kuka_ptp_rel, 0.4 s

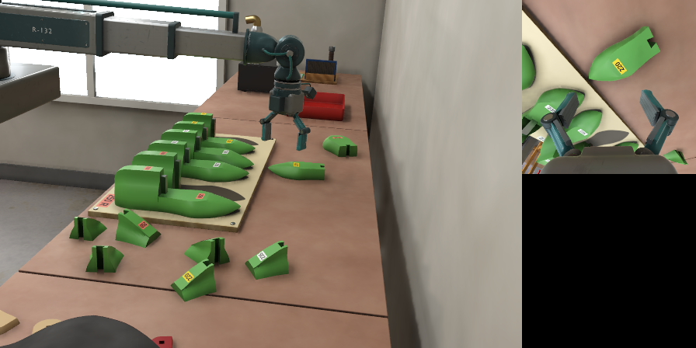R joints -5 88 143 143 0 -88 -53, 792 68 81, 0 0 -100, 85 -53 0, 96. Torso joints 623. Camera 907 -1310 493, -11 94 -33, 99 14 5

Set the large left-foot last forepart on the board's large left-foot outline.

PTP_REL {A1 -5.48, A2 0.03, A3 26.7, A4 26.8, A5 0.23, A6 0.10, A7 -9.41}
